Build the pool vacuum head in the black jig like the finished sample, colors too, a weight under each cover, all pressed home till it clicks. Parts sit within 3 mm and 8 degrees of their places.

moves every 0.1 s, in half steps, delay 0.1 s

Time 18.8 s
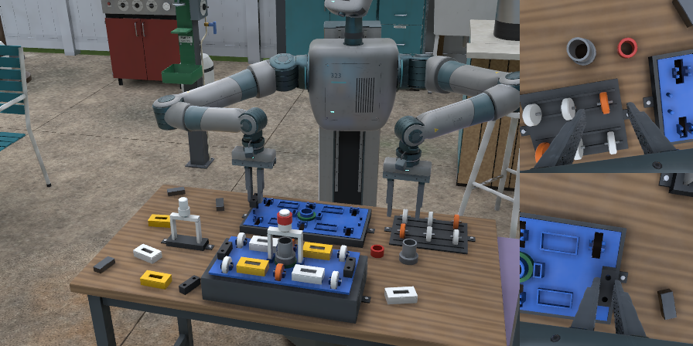C526 R486735682500600500404500529021e417675733 L594731644500600500404500529068e674646668

L502500500
hold
hold
hold
R502506500 L502510502500498500464
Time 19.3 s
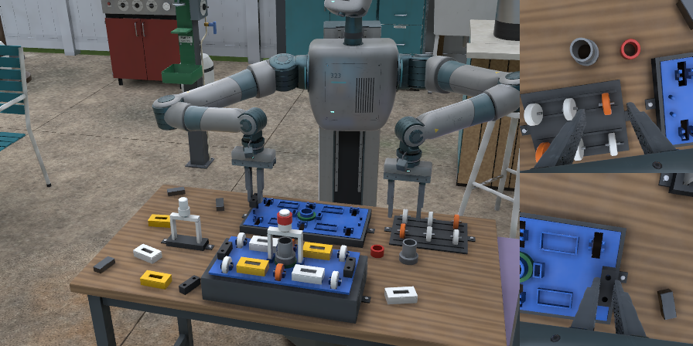C526 R486735682500600500404500529021e417675733 L594732644500600500404500529068e674646668

R502516500 L500522500
R502522500 L500534500
R502522500 L502536500
R502524500 L502532500
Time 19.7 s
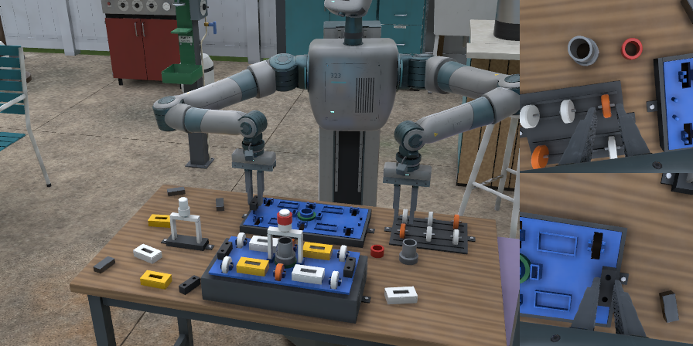C526 R486738682500600500404500529021e418677733 L594736644500600500404500528032e673649668

R502530502 L502526502
R502534502 L502516502
R502534502
R502528502
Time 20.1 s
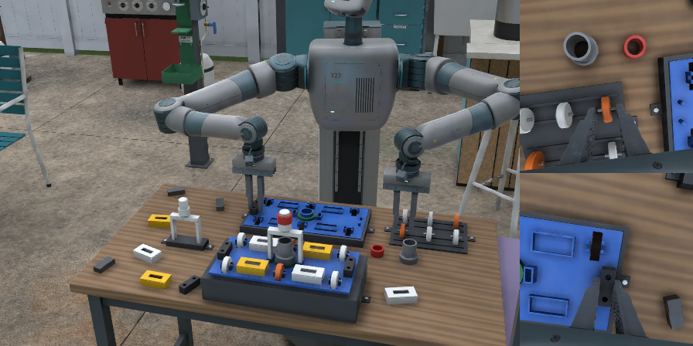C526 R486742682500600500404500529021e418679733 L594740644500600500404500528032e673651667

R502526502 L500502500
R502512502
R502500502
R502498502
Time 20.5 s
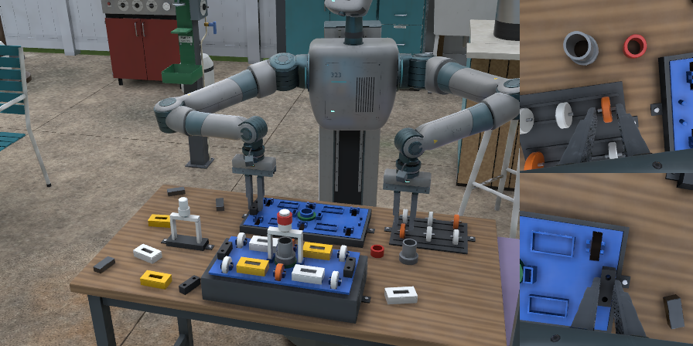C526 R486742682500600500404500529021e418679733 L594740644500600500404500528032e673651667

hold
R502496502
L502496502
hold
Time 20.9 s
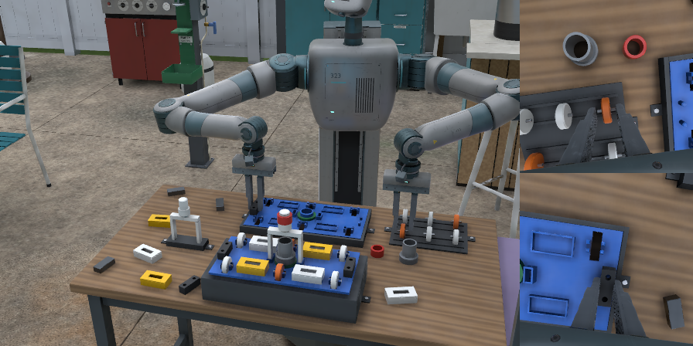C526 R486742682500600500404500529021e418679733 L594740644500600500404500528032e673651667

hold
hold
R502496502500500500523 L502498502500500500468
hold
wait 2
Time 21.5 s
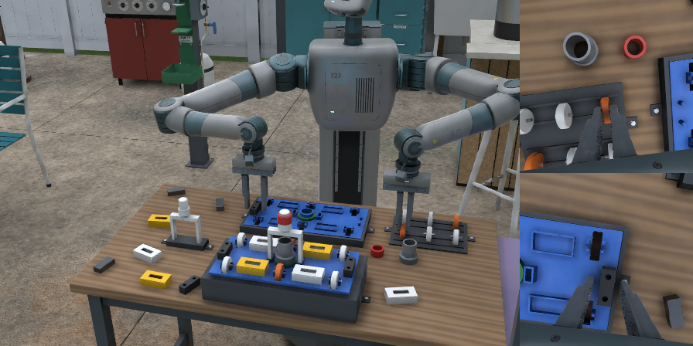C526 R486741682500600500404500529044e418679733 L594740644500600500404500528013e673651667

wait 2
R502480500 L502484502
R502460500 L499464504e500476502
R502442500 L486436512
R499436506500502500500 L465418524
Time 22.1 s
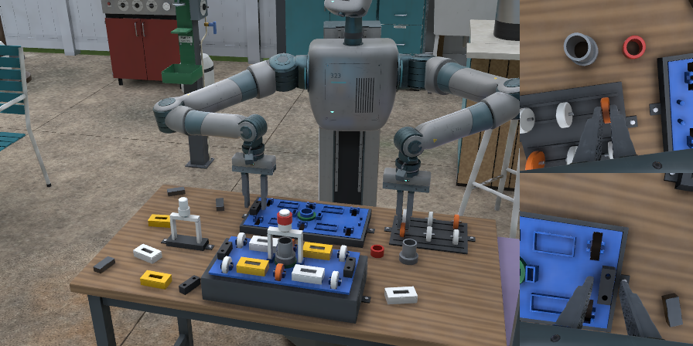C526 R486738682500600500404500529044e418677733 L594737644500600500404500528013e673648668

R481430517500512500500 L435418543
R455428532500522500500 L412430559
R428438550500532500500 L394448570e409462477
R407454564500538500500 L388464577
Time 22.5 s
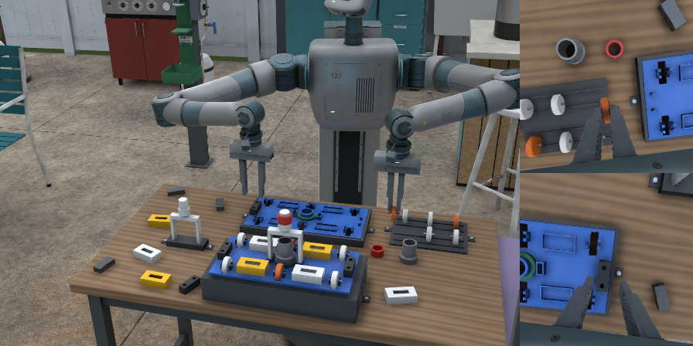C526 R482727685500600500407500536044e414671739 L583725650500600500404500528013e663640665

R397472573502540500500 L384476578
R392484576502542500500 L384484578
R392494578502542500500 L384492576
R390498577500542502500 L384496576e376492489
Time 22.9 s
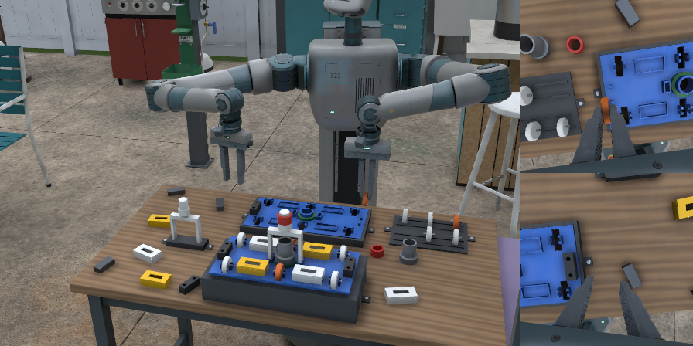C526 R464722696500600500417500556044e407665762 L564721663501600499404501528013e644637662

R390500577500540502500 L384502578e371496494
R390504577500540502500 L384508578e370498500
R391508575500540500500 L386520577
R392514576500542500500 L391532571
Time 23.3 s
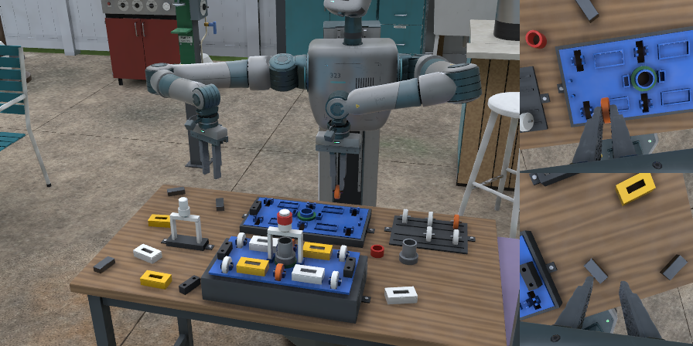C526 R446723709500600500433500574044e406657786 L544721676501600500404501528013e623636662

R393520574500542500500 L414544557
R395528574500542502500e522464604 L444550540500502502500
R399544571500542502500e521474585 L472538521
R411556565500540502500 L490522508
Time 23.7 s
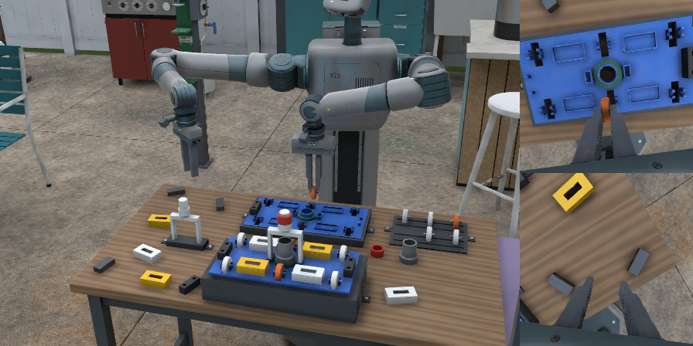C526 R428727721500600500452500588044e409651805 L530729685501600500404501528013e609641663

R434564547500538500500
R457566533500534500500
R481546517500524502500
R493524507
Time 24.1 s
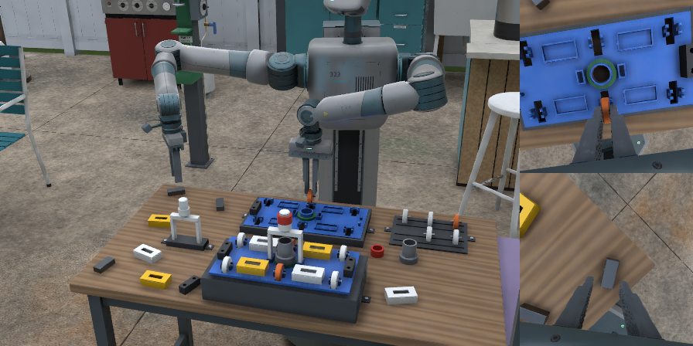C526 R417738728501600500472500596044e410649811 L529730685500600500404500529013e609642663

hold
hold
hold
hold
hold
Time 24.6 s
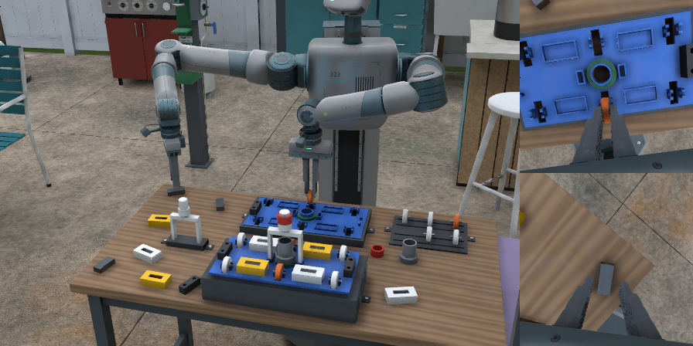C526 R416740729500600500475500597044e410649811 L529730685500600500404500529013e609642663

hold
R502496500
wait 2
R502510498 L504506503
R500520498 L504514501
R500532498 L504522501
R502534500 L502522500
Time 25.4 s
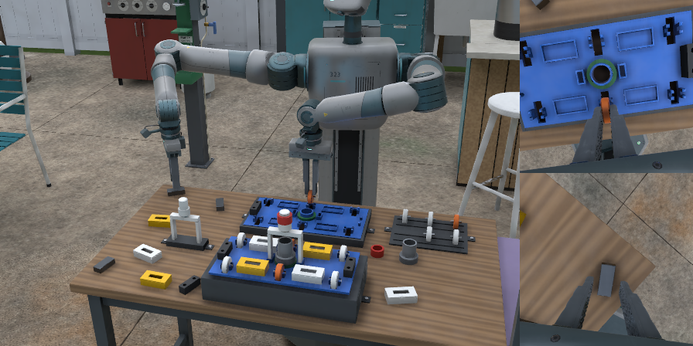C526 R416742728500600500475500597044e410649809 L529732685500600500404500529013e609643662

R502530502 L502526500
R502524502500500500500 L502530502
R502514502 L502536502
L502536502
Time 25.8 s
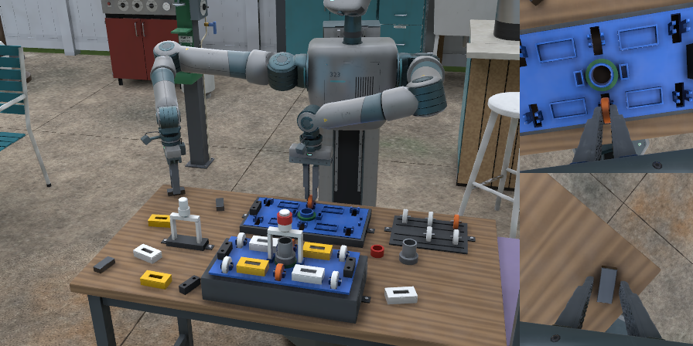C526 R416747728500600500475500597044e409650808 L529737685500600500404500529013e608646662

L502528502
L504516503
L504502503
L504488503
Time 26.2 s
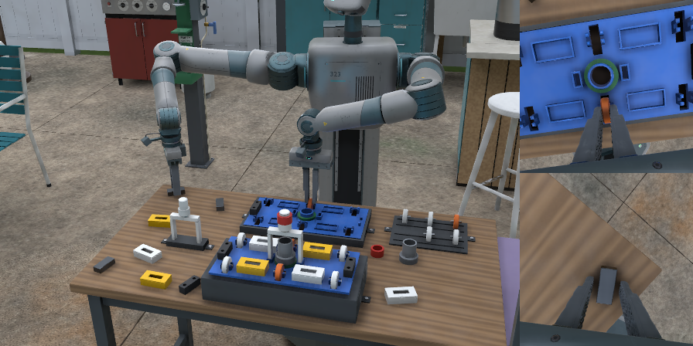C526 R416748728500600500475500597044e409650807 L529738685500600499404500529013e608647662

L504486503
L504484503
hold
hold
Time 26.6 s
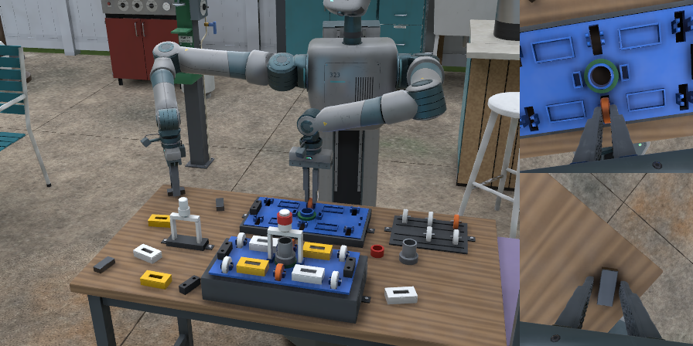C526 R416748728500600501475499597044e409650808 L529738685500600500404500529013e608647662

hold
hold
hold
hold
L502498502500500500500
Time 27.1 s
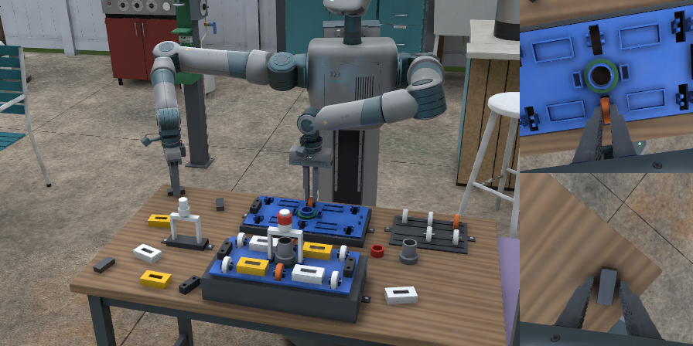C526 R416748728500600500475500597044e409650808 L530737685500600501404500529013e608647662

hold
hold
hold
hold
R502498502500500500460 L502494500498500502519
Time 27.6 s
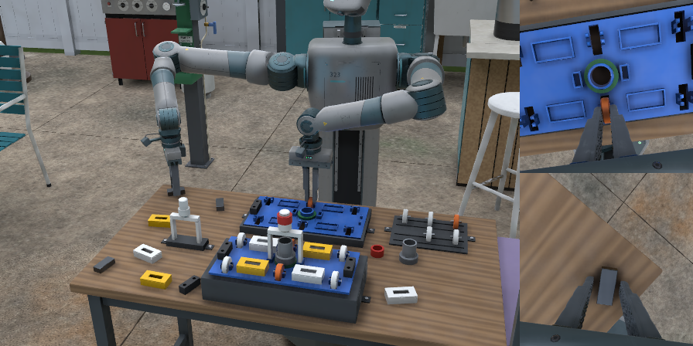C526 R416748728500600500475500597044e409650808 L530737685501600502404500529013e608647662

R502498502500500500460
R502498502500500500460
R502498500500500500490
R502498500500500500490
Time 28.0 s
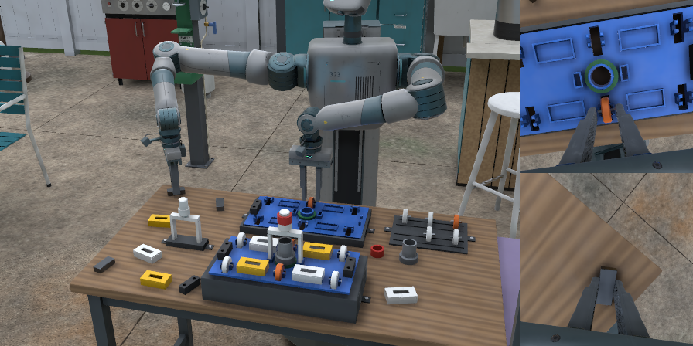C526 R416748728500600501475499597025e409650807 L530737685500600501404500529032e608647662

R502498500500500500490
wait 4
R502482500 L502480502
R504464501 L502462500498498500500
R515432497500504500500 L502446500
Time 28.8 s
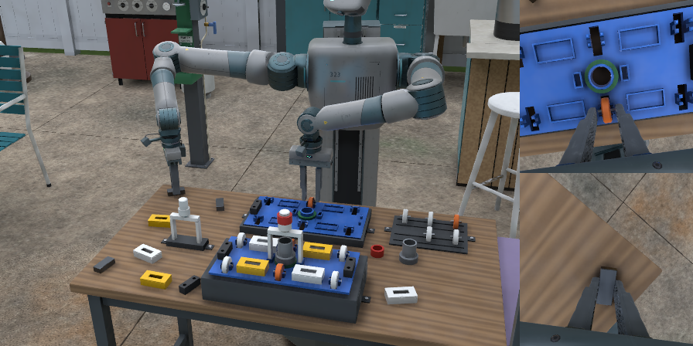C526 R416747728500600501475499597025e410650808 L529736685500600501404500529032e609645662

R532408492500510500500 L508444499
R559400478500514500500 L538452493
R583406469500516500500 L572462483
R603426458500518500500 L607474473e606480489
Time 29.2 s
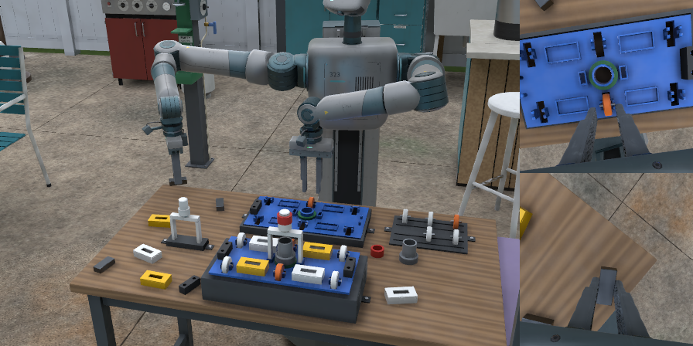C526 R421733726500600501481500598025e409649807 L532727684500600500404500528032e614640662

R617442452500518500500 L624484466e621484492
R623458451500518500500 L630492465e631490496
R625468452500516500500 L632496467e634494502
R627476450500516500500 L630496467
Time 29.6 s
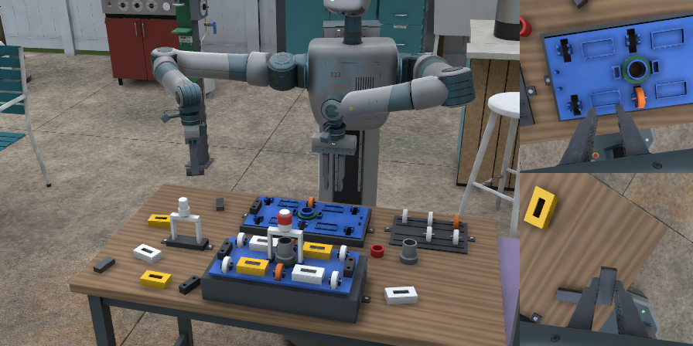C526 R440724718499600501491499600025e406654793 L552725678500600500404500528032e636638661

R629480451498518500500 L632498467500502500500
R629486449498518500500 L632500467
R629490449500518498500e511540343 L634502468
R629492449500518498500e525536334 L632502467
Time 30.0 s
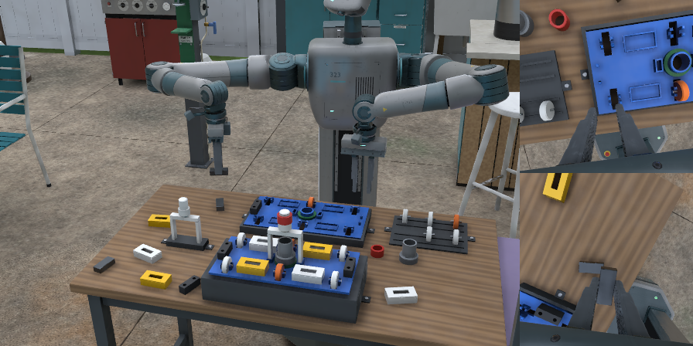C526 R461721709499600500501500600025e406662769 L573725673499600500404499529032e659639664

R629496449500518498500e537534330 L632504465
R629500451500518500500e547534332 L632506467
R629504451498516500500e561534334 L632508467
R629510451498516500500e572536340 L630512467
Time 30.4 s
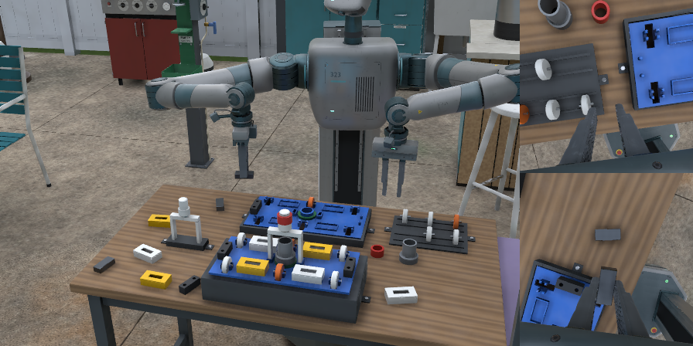C526 R482721700500600501511499599025e413667741 L595726667499600500404499529032e681641672

R627520450498518500500e583540349 L626518468
R622536453500518500500e586544363 L607526473
R612552458500518500500e584548385 L581530480
R585564469500516498500e565550424 L547524490
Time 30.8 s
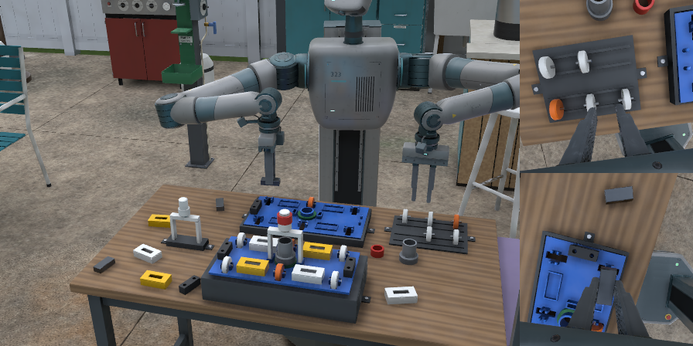C526 R503726692499600501521499598025e427674717 L615729661499600500404499529032e697644682

R552564481498514498500e539546463
R524544492498510498500 L506502501
hold
R502504500
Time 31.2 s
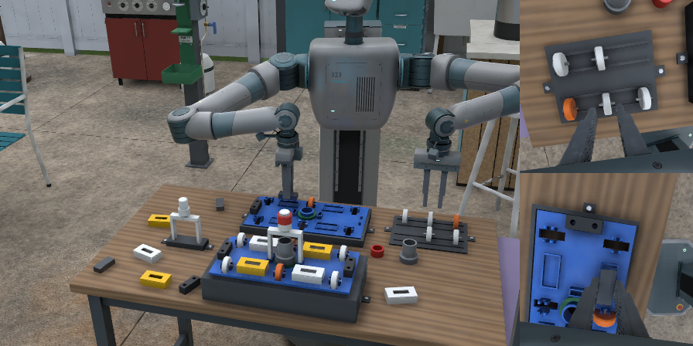C526 R512735688500600501528499596025e432680712 L619732660500600500404500529032e699645683

hold
hold
R500498502
hold
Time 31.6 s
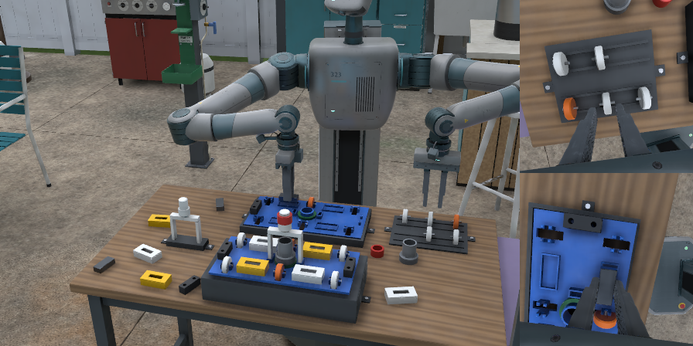C526 R512736688500600501529499596025e432681712 L619732660500600500404500529032e699645683

hold
R497498504 L498498502
R497498504
L498498502
hold
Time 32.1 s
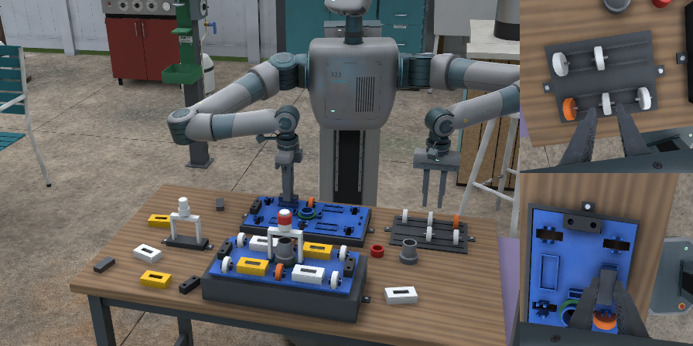C526 R512736689500600501529499596025e431681713 L619732660500600500404500529032e699645683

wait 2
R501506504 L500510502
R503514505 L500522500
R503520505 L500532500
R502518502 L500536500
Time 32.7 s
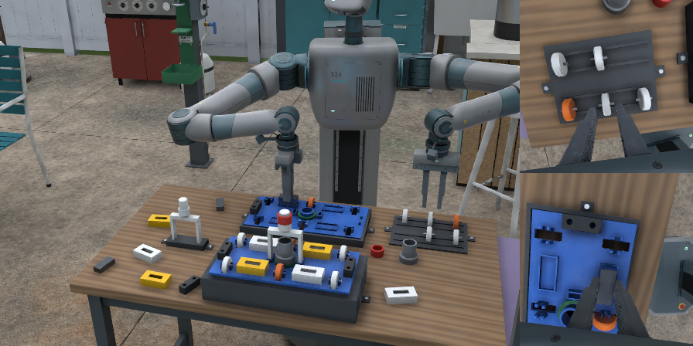C526 R512738689500600501529499596025e431682713 L618734660500600500404500529032e698647683

R500514502 L500532502
R500512502 L500526502
L500516502
hold
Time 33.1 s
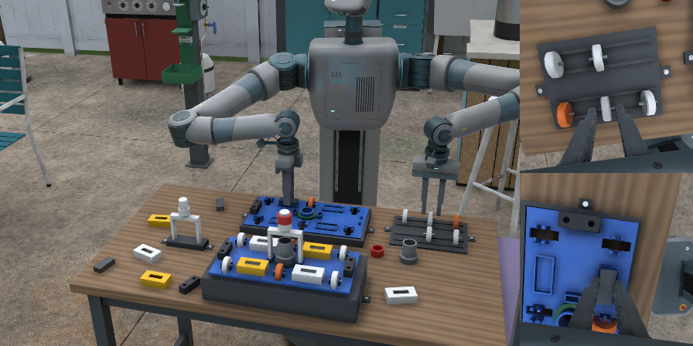C526 R512740689500600501529499596025e431683714 L618739660500600500404500529032e698650682

hold
hold
hold
R500498502
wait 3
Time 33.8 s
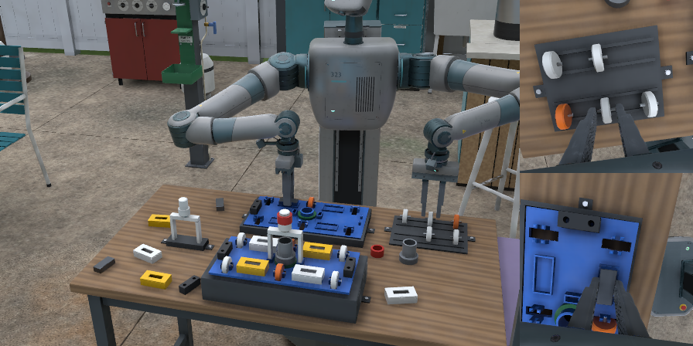C526 R512740689500600501529499596025e431683714 L618740660500600500404500529032e698650682

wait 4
R500498502500500500519 L502498502500500500468
hold
hold
hold
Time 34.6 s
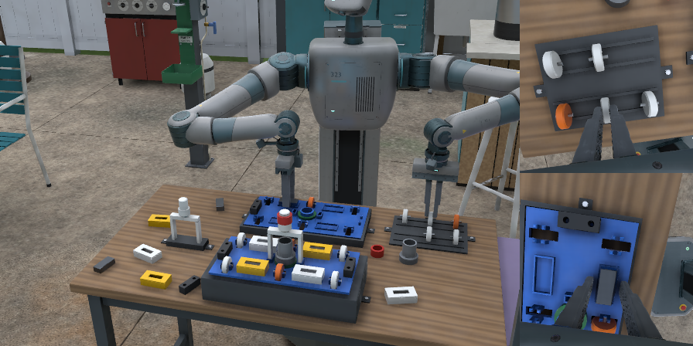C526 R512740689500600501529499596044e431683714 L619740660500600500404500529013e698650682

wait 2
R502468502 L500484502
R497440504500502500500 L497466504
R480430509500512500500 L485436505
R457444514500526500500 L468418510
R434468518500538500500 L438414517
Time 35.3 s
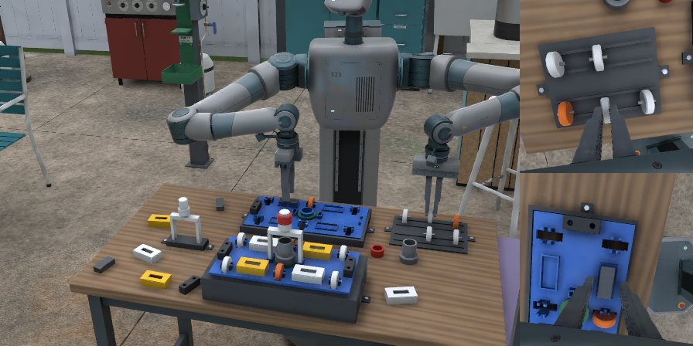C526 R511732689500600501532499595044e429678715 L617734660499600500404500529013e697646682

R419482520500544500500 L412426524e428450458
R414494523500546500500 L393446531
R412498522500548500500 L382462533
R414500523500548502500 L378476534
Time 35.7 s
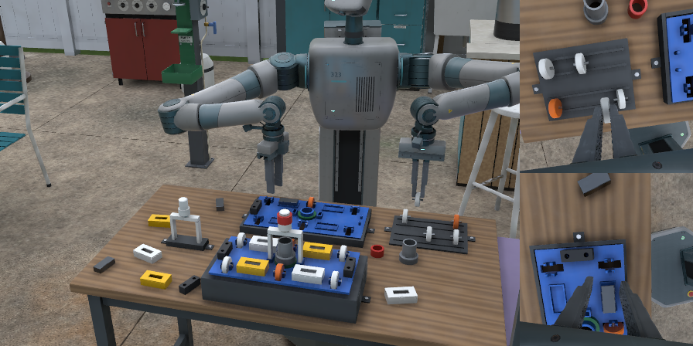C526 R498729692501600501554499584044e420675728 L603722664500600500404500529013e684639674

R414500523500548502500 L377486536
R414502525500548502500 L377496536e375488452
R414504523500548500500 L377504536
R414506523500548500500 L380518535
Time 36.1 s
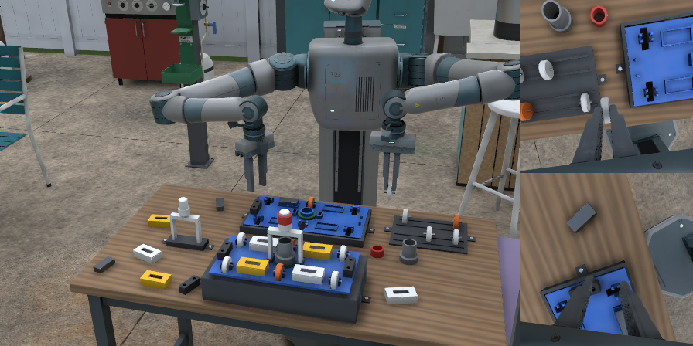C526 R483730696500600500575500566044e412672745 L583720669500600500404500529013e663636666

R414508523500548500500 L388532532
R416510523500548502500 L414548525
R419514522500548502500 L446552517
R421522522500546502500 L476540510
